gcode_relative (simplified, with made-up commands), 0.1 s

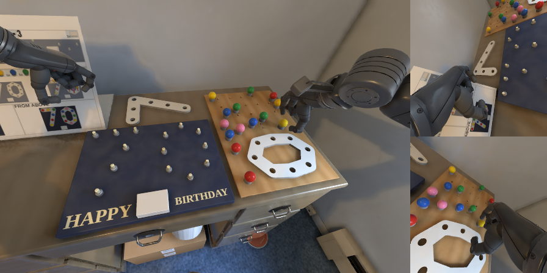R 502 -364 90, 0 -1 -100, 98 -18 0, 32, tips 16 15 113, 16 80 113, 6 43 74, -10 41 66, -21 39 59. L 636 185 136, 4 6 -100, -60 80 3, 31, tips 16 -15 107, 16 -79 107, 6 -44 74, -10 -40 66, -22 -39 59. Base. Head -15 33. Camera 224 -24 411, 62 -22 -75, -25 -97 7

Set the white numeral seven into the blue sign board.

T1 G91 G1 X0.2 Y0.6 Z-10.9 A0.0 B0.0 C0.0 S28.7
T1 M100 (thumb) -1.0 -12.9 2.1
T1 M100 (index) -1.1 9.7 -1.2
T1 M100 (middle) 0.0 0.5 2.8
T1 M100 (ring) 0.0 -0.8 1.3
T1 M100 (little) 0.0 0.5 1.4
T2 G91 G1 X13.5 Y-24.2 Z-3.4 A0.9 B-0.6 C3.9 S31.0
